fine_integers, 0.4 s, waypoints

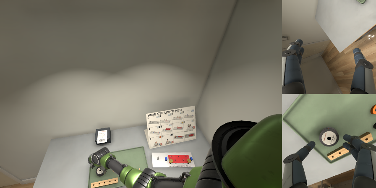R 582 9 864, 0 -1 -100, -77 -64 1, 73, tips 0 -46 146, 12 44 147, -12 44 146. L 402 278 1103, 73 12 -67, -66 -12 -74, 126, tips 0 75 145, 12 -74 147, -12 -74 147. Base. Camera 107 -42 1838, 66 -40 -63, -51 -86 0
58243,912,86404,28366,-13347,-31,7281,0,-4557,14550,1152,4449,14679,-1151,4419,14636,40180,27841,110329,-18497,15552,-6910,12610,0,7519,14543,1151,-7408,14653,-1152,-7408,14653,0,0,0

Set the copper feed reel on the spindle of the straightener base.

58224,957,82191,28459,-13277,33,7295,0,-4552,14544,1152,4483,14680,-1151,4453,14637,40112,27784,110364,-18493,15552,-6918,12610,0,7519,14543,1152,-7410,14652,-1151,-7410,14652,7,11,5
